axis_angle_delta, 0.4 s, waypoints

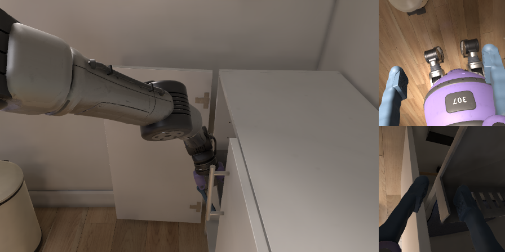R 404 -605 39, -30 -35 -89, 11 -94 33, 36. L 443 -1 618, 0 0 -100, 0 -100 0, 100. Camera -254 -461 755, 83 -5 -55, -4 -100 3

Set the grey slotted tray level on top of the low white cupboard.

right position: -0.2 -0.1 -0.4; rotation: -0.74 0.00 0.67 0.3
left position: 0.0 0.0 0.0
